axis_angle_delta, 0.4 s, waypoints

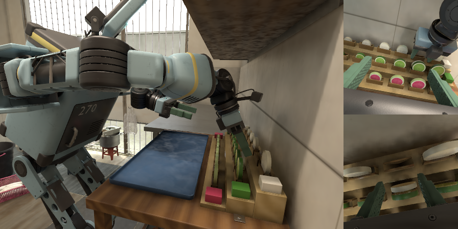R 703 -99 110, 47 0 -88, -1 -100 -1, 59. L 520 -8 184, 98 0 -21, 0 -100 0, 100. Base. Camera 619 -645 310, -25 94 -21, 96 27 3

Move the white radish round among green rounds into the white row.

right position: 0.0 -0.1 -3.3
left position: 0.0 0.0 0.0
base: 0.0 0.0 0.0
